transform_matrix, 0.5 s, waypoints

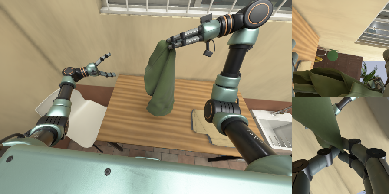R 515 -46 622, -9 94 -34, -88 9 47, 0, tips 0 -9 145, 12 3 147, -12 3 147. L 661 294 371, 56 -82 -9, 13 -2 99, 126, tips 0 75 145, 12 -74 147, -12 -74 147. Base. Camera 126 8 831, 56 6 -83, 10 -99 0
right matrix: -0.470 -0.879 -0.088 0.515 -0.340 0.088 0.936 -0.046 -0.815 0.470 -0.340 0.622; gripper: 0.000; thumb: 0.000 -0.009 0.145; index: 0.012 0.003 0.147; middle: -0.012 0.003 0.147
left matrix: 0.816 0.127 0.564 0.661 0.570 -0.020 -0.821 0.294 -0.092 0.992 -0.089 0.371; gripper: 0.126; thumb: 0.000 0.075 0.145; index: 0.012 -0.074 0.147; middle: -0.012 -0.074 0.147
base: 0.000 0.000 0.000

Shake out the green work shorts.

right matrix: -0.411 -0.880 -0.237 0.492 -0.411 -0.053 0.910 -0.047 -0.814 0.471 -0.340 0.622; thumb: 0.000 0.014 0.132; index: 0.012 -0.017 0.137; middle: -0.012 -0.017 0.137
left matrix: 0.816 0.126 0.564 0.661 0.570 -0.020 -0.821 0.294 -0.092 0.992 -0.089 0.372
